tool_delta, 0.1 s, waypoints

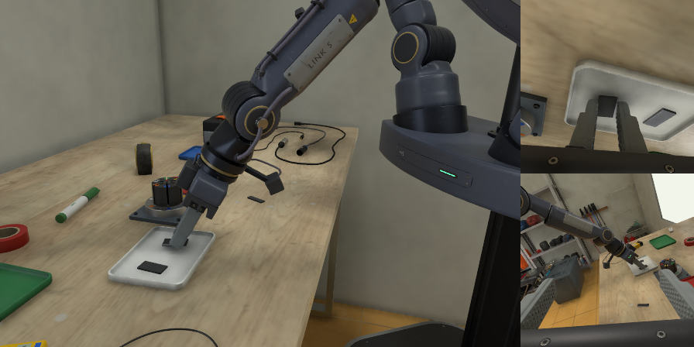R 96 38 997, -30 7 -95, -90 30 31, 110. L -121 296 554, -49 87 0, 1 1 -100, 19. Camera 319, 0 33 94, 100 -1 0

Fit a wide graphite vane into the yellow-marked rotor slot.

R500499501500500500500 L452478510509500517499
